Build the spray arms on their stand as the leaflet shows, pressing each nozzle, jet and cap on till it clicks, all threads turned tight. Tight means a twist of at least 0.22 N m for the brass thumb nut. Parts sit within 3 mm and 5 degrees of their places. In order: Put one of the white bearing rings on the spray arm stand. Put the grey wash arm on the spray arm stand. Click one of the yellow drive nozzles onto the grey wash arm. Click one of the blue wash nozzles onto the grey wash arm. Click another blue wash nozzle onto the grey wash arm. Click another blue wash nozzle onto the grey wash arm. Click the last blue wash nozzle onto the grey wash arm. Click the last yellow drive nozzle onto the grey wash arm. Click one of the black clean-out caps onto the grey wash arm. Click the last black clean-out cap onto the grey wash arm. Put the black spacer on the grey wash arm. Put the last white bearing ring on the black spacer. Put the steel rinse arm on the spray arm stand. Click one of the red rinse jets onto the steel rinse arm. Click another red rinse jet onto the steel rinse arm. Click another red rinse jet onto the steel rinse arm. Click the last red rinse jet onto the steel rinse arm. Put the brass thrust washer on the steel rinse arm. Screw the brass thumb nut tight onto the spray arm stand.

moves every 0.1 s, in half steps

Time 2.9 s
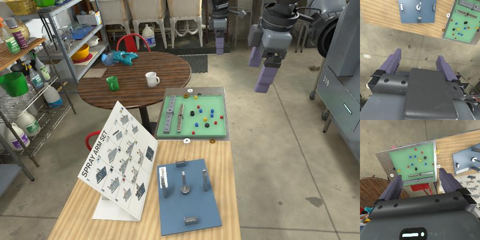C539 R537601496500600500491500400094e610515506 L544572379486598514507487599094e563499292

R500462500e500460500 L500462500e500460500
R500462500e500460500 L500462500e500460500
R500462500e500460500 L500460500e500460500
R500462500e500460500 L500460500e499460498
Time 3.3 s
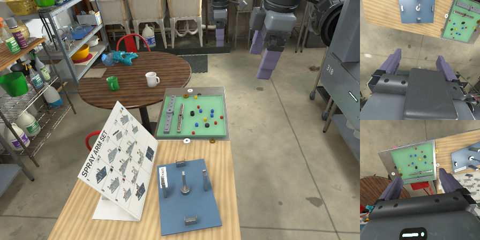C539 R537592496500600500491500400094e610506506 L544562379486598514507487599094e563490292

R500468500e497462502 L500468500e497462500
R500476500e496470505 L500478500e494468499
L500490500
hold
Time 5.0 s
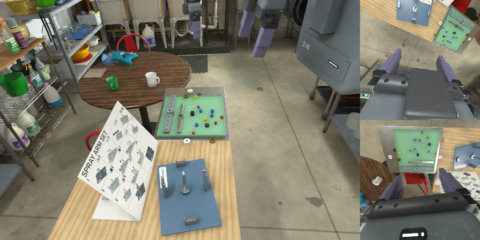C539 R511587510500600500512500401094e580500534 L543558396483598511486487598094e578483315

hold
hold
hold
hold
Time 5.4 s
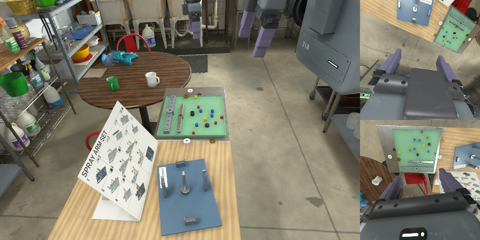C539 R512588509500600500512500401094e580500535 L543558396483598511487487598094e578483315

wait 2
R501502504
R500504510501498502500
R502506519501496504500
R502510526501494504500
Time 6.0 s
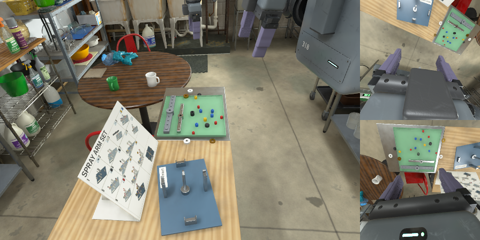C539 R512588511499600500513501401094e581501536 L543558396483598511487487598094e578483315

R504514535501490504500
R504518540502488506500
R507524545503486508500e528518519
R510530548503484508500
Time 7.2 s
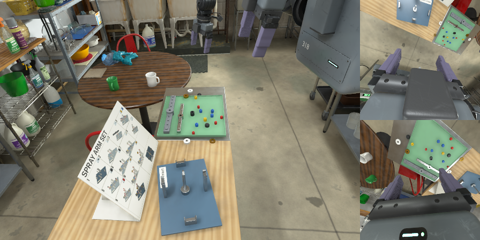C539 R518617536483599504559513421094e597526551 L543558396483598511487487598094e578483315

R507578492511456501500e502564519
R505576484512452503500e495562514
R502574476514450502500e487560510
R495570468514448502500e483558508
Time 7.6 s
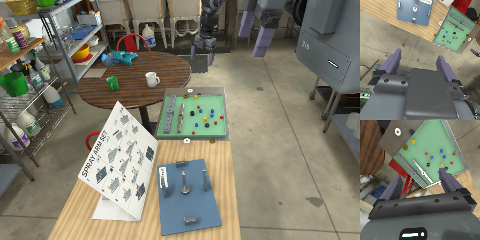C539 R519634533480598506583520448094e596540555 L543558396483598511487487598094e578483315

R493566462516446501500e472556504
R491560459518442501500e468550502
R490552457520442500500e466546499 Le503502500
R488544459520444500500
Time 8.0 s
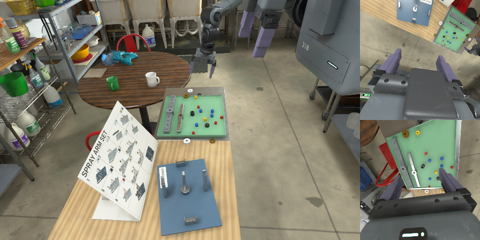C539 R517647524477597510597524491094e590551555 L543558396483598511487487598094e579484315

R485536461523444500500
R487532464524446499500
R485524468526448500500e461522492
R485518474526450500500e463514491
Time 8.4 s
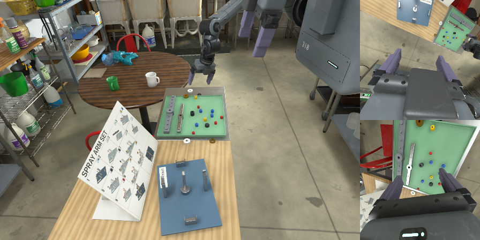C539 R514654516472594517591521535094e581557553 L543558396483598511487487598094e579483315

R484512477524454502500e465508491
R486508483523458500500e464498490
R489504489523462500500e467492490
R488502494523468500500
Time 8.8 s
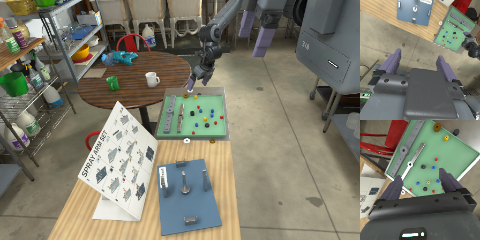C539 R511656512464591523574512566094e574557551 L543558396483598511487487598094e579483315

R492502496520472500500
R492500496516476498500
R493498498513482500500e485494494
R494498499510488500500
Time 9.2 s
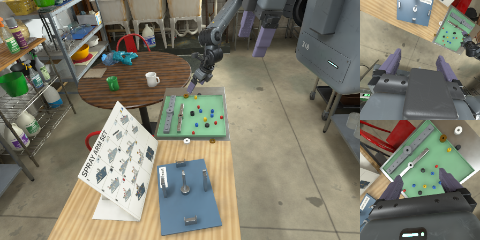C539 R509656511461588527562503579094e569557549 L543558396483598511487487598094e579483315

R497498500507492499500
hold
hold
hold
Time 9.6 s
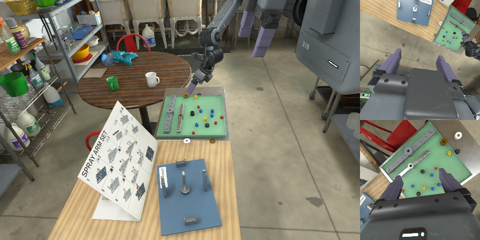C539 R508656511459587529558500582094e568557549 L543558396483598511487487598094e579483315

R497508522500500500460
R495518549500500500460
R495528575500500500460
R490534589
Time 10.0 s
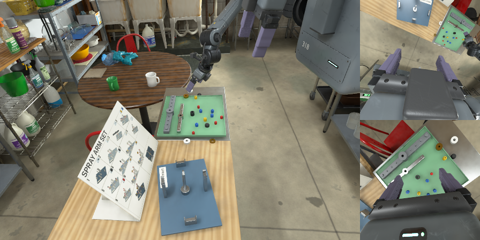C539 R507661523460587529558499582091e575557552 L543558396483598511487487598094e579483315

R489536597
R491536599498500501465
R491536599
R489536600
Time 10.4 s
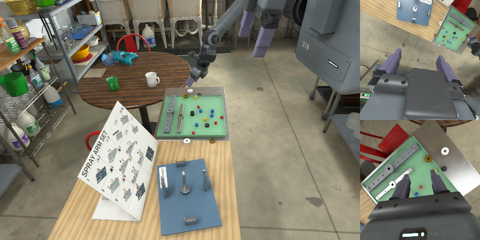C539 R505669545459587529558500582049e583557554 L543558396483598511487487598094e579483315

R489536597
R489538597
R489538597
R491536599
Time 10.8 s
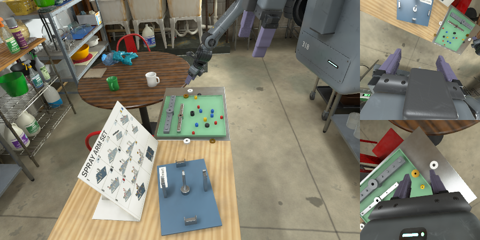C539 R502677567459587528558500582049e581559553 L543558396483598511487487598094e579483315

R491536596
R492538587
R495542559
R498544530
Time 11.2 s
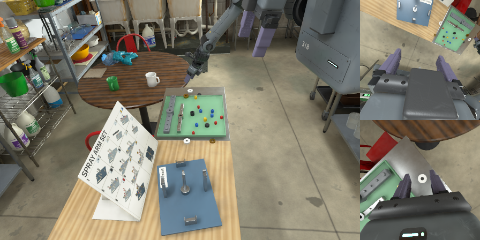C539 R501686583459587528558500582049e574564550 L543558396483598511487487598094e579483315

R499528508
R500508500
hold
hold
hold
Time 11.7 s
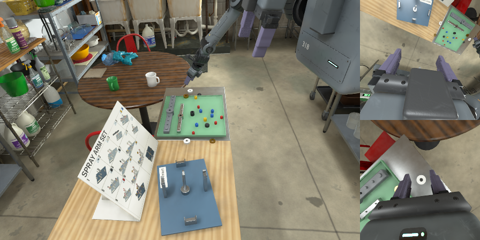C539 R501689584459587529558500582049e571567549 L543558396483598511487487598094e579483315

hold
R502516496
R501534492
R501550492
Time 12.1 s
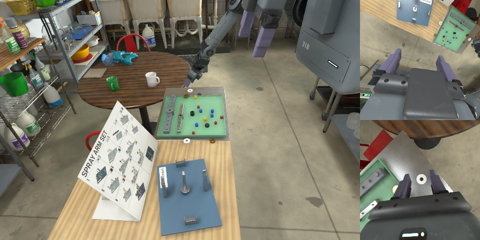C539 R501693583459587528558500582049e569569548 L543558396483598511487487598094e579483315

R500556497e477546477
R502550499e484546479
R503538500
R500522500
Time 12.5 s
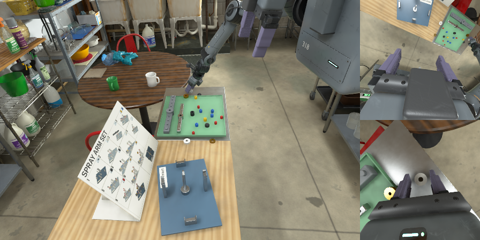C539 R501703583459587529558500582049e565578543 L543558396483598511487487598094e579483315

R498512501
hold
hold
R500500500500500500479
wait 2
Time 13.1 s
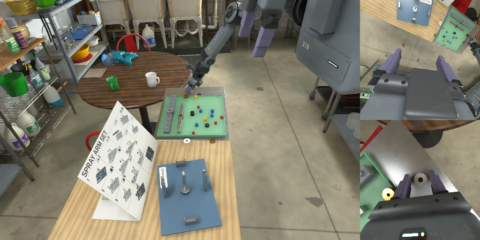C539 R501704583459587529558500582049e564580542 L543558396483598511487487598094e579483315

hold
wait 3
R500500500500500500495
hold
hold
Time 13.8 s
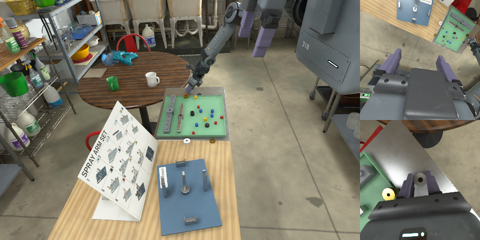C539 R501704583459587529558500582033e564580542 L543558396483598511487487598094e579483315

R500478500
R499454493
R498438471
R495438448500498500500
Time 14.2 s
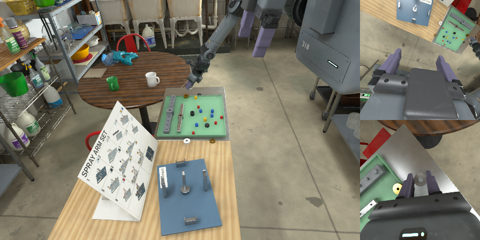C539 R501694578459587529558500582033e568572547 L543558396483598511487487598094e579483315

R495458448500486500500
R496480455500476500500
R494488434500472500500
R492486408500470500500
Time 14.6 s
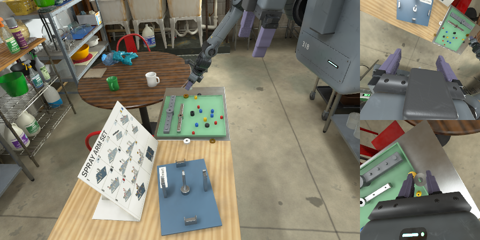C539 R500689567455587523545500589033e573566550 L543558396483598511487487598094e579483315

R492486395500468500500
R492484395497468500500
R492484395497470500500
R491484393500470500500
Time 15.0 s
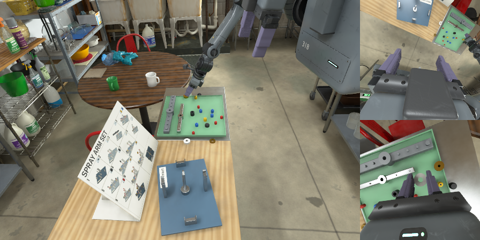C539 R498685541451587510520500598033e575564551 L543558396483598511487487598094e579483315

R492486392500470500500e488494497
R493486394500470500500
R492482395500470500500
R493484394499470498500
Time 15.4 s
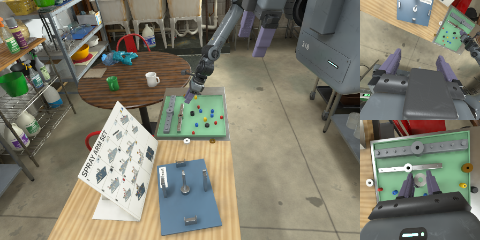C539 R496682518450587499497500600033e572564550 L543558396483598511487487598094e579483315

R492484392499470498500
R492484395500470500500
R493484394500468500500
R493484394500468500500e460504481
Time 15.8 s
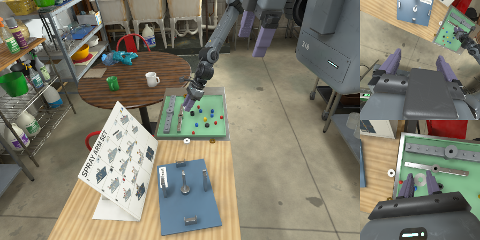C539 R495678494452587487473500596033e566566547 L543558396483598511487487598094e579483315

R493484394498470501500e453502476
R493484394499470498500
R496484394499470498500
R495484395500470500500
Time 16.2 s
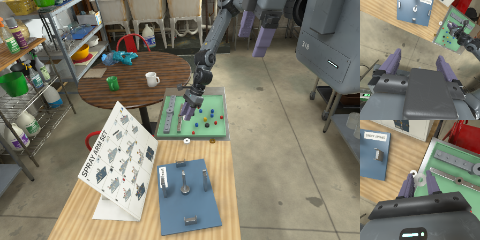C539 R494675471457587476452500588033e555567541 L543558396483598511487487598094e579483315

R495484395500470500500
R493482394500470500500
R495482392500470500500e445504452
R497484396500470500500e443498446
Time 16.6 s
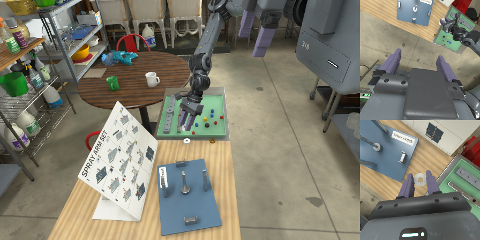C539 R493671447463587467433500574033e544569531 L543558396483598511487487598094e579483315

R495484395500470500500
R495484395499470498500
R496484394499470498500
R497484396500470500500
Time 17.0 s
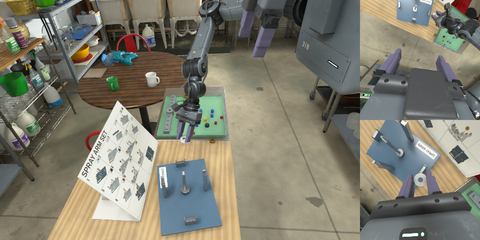C539 R492668424472587459418501557033e532569517 L543558396483598511487487598094e579483315

R497484396500470500500
R496482397500470500500e457492419
R496482397500470500500
R495484400500470500500
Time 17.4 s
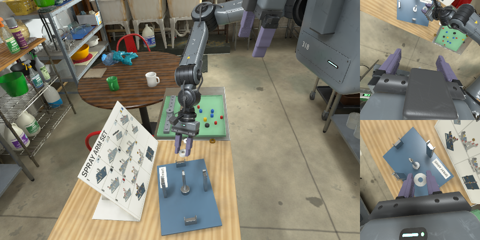C539 R491664401483587454407501537033e523568499 L543558396483598511487487598094e579483315

R498488413500470500500
R498492428498474501500
R498510451500486500500
R499528470500496500500
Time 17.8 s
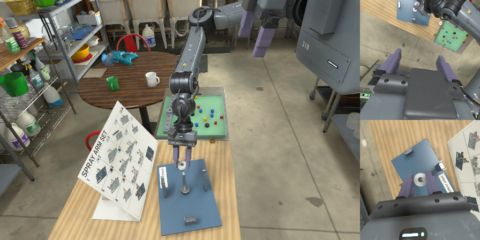C539 R491665387490587452402501522033e519568485 L543558396483598511487487598094e579483315

R502522486
R500508497
R498500501
hold
hold
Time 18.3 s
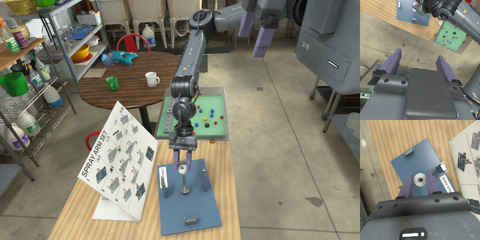C539 R491667386489587452402501522033e519570482 L543558396483598511487487598094e579483315

R500502503
R500506503
R500512503
R501516502
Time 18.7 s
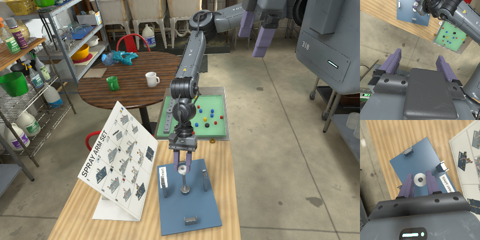C539 R491668386489587452403501522033e519571483 L543558396483598511487487598094e579483315

R501520502
R500524500
R500526500
R500524500
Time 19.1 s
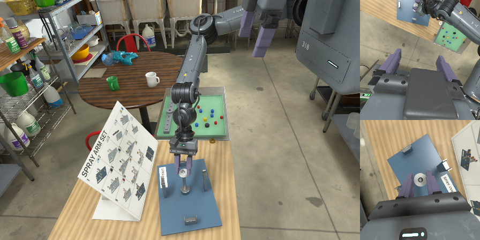C539 R491673386490587452402501522033e520574481 L543558396483598511487487598094e579483315

R498514501
hold
hold
R500522500
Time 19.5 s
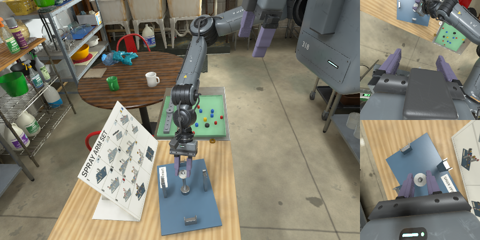C539 R491675387489587451402501522033e520575481 L543558396483598511487487598094e579483315

R500546500
R500562500
R500566500
R500566500
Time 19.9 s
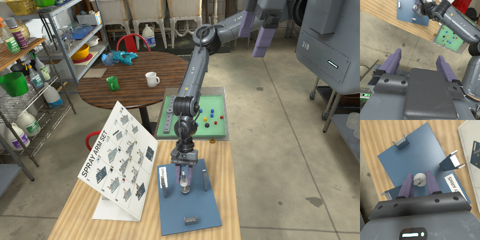C539 R491689387490587452402501522033e522583477 L543558396483598511487487598094e579483315

R500560500
R500542500
R501524502
R500510500
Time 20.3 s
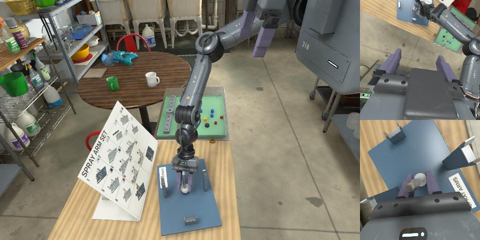C539 R491697387489587451402501522033e525589473 L543558396483598511487487598094e579483315

R500504500
hold
hold
R500502500500500500510
R500502500500500500509
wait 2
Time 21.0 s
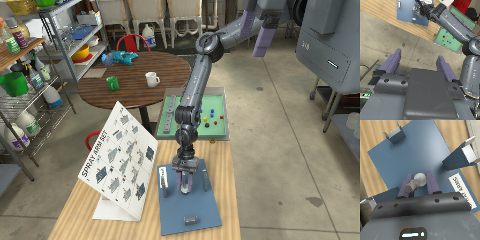C539 R491697387489587451402501522038e525589473 L543558396483598511487487598094e579483315

hold
hold
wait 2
R500476500
R500450500
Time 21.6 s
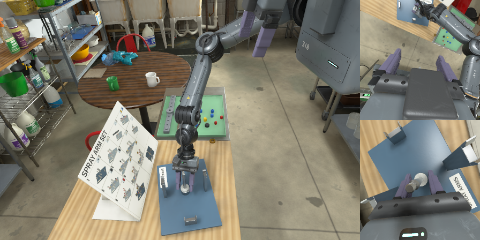C539 R491695386490587451402501522042e524588474 L543558396483598511487487598094e579483315

R497424502
R498408507
R496402521e483432546
R496412541500500500517
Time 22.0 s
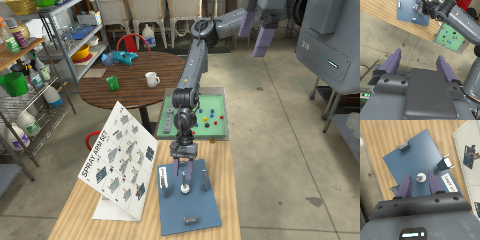C539 R490676389489587451403500522042e520576482 L543558396483598511487487598094e579483315

R492438562502504499500
R490466571502512499500
R488486560499522498500
R489500551499532498500
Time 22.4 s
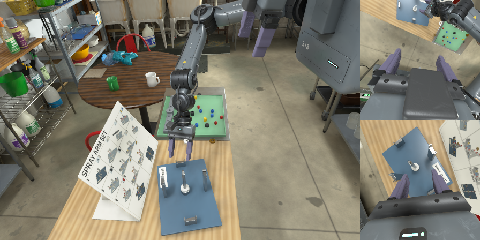C539 R488667402485587453405500531059e522569496 L543558396483598511487487598094e579483315

R488508563500534500500
R485512585500534500500
R483514602500534500500
R483516605500534500500
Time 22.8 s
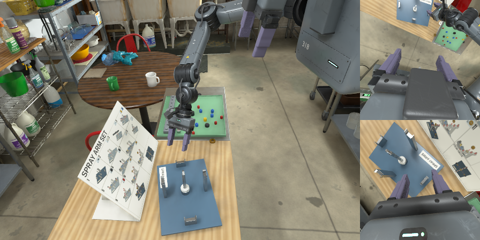C539 R485669417475587457415501552059e528570509 L543558396483598511487487598094e579483315

R483518605500532500500e535496561
R481516606501532502500
R481514606501534502500
R485516608500534500500
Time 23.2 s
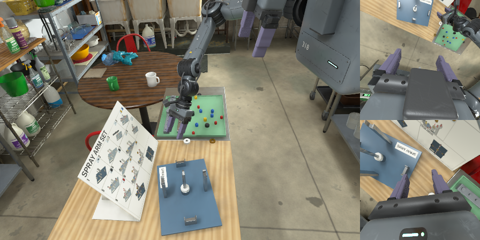C539 R481672440464587466431500572059e536570522 L543558396483598511487487598094e579484315

R485516608500532500500
R482514608500532500500
R481514606500532500500e534496534
R482516608500534500500e531494529
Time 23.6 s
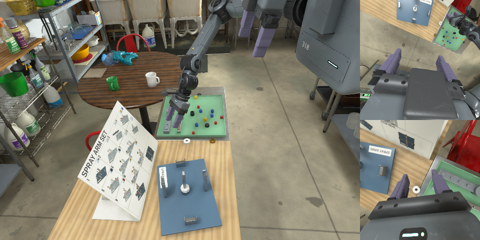C539 R478675464457587475451501587059e545570532 L543558396483598511487487598094e579483315

R485516608500534500500e528494526
R485514608500532500500
R485514608501532502500
R482514608501534502500
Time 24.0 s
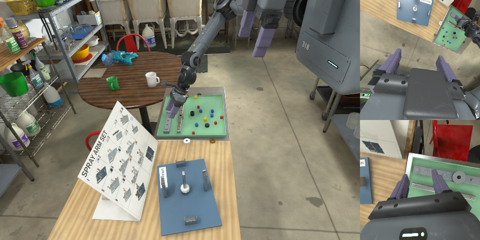C539 R474679491452587488477500597059e551569537 L543558396483598511487487598094e579483315

R485516608500534500500
R485514605500532500500
R488514593500530500500
R491516573500526500500
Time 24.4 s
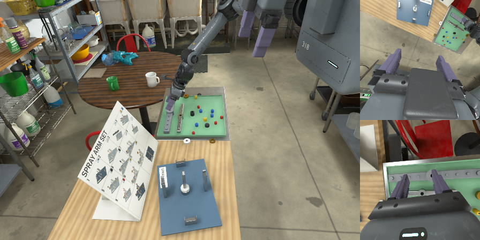C539 R470682514450587500502501600059e554570539 L543558396483598511487487598094e579483315

R494526548500516500500
R495534526
R500526510
hold
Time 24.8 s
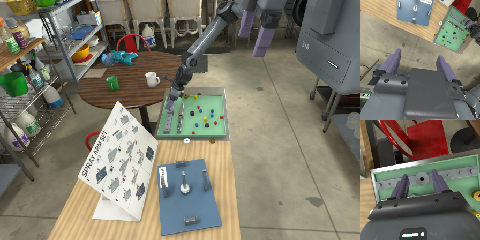C539 R470688521450587504509501600059e553573538 L543558396483598511487487598094e579483315

R500500500
hold
hold
hold
R500516500
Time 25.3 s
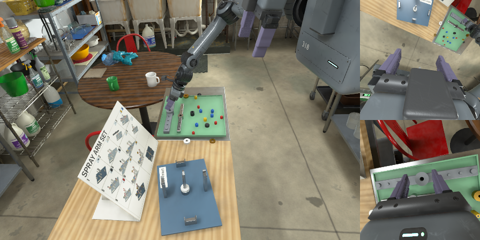C539 R470688521450587504509501600059e553574538 L543558396483598511487487598094e579483315

R498534501e484516482
R500540500
R500532500
R501522502
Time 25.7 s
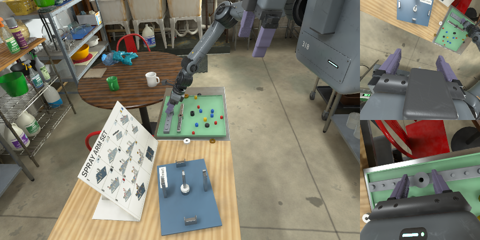C539 R469695521450587504509501600059e551577534 L543558396483598511487487598094e579483315

R500510500
R498502501
R501502502
hold
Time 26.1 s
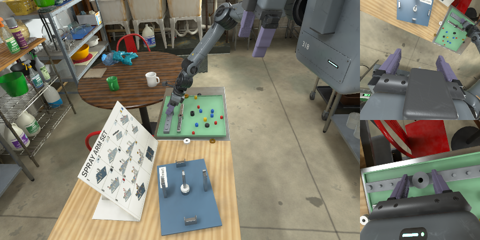C539 R469697521450587504509501600059e550578533 L543558396483598511487487598094e579483315

R500500500500500500460
R500500500500500500460
R500500500500500500460
hold
R500500500500500500460
